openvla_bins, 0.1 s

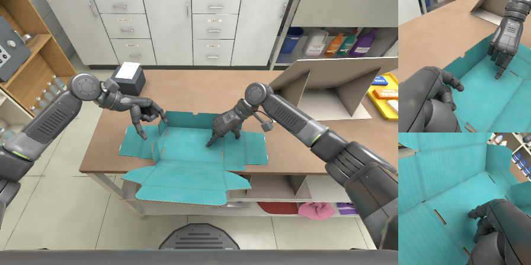R 90 32 710, 1 57 82, -96 24 -16, 73, tips 15 -12 122, 15 108 123, 6 44 74, -10 40 66, -21 39 60. L -144 -16 609, 42 82 39, -57 57 -60, 54, tips 15 1 124, 15 -94 125, 6 -43 74, -10 -40 66, -21 -39 60. Base. Head 0 55. Camera 1453, 0 -57 -82

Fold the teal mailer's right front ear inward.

128 128 128 128 128 128 152 129 128 128 128 128 128 128 128 128 128 128 128 128 128 128 130 128 127 138 136 145 159 128 128 128 128 127 128 128 128 128 128 128 128 128 128 128 128 128 128 128 128
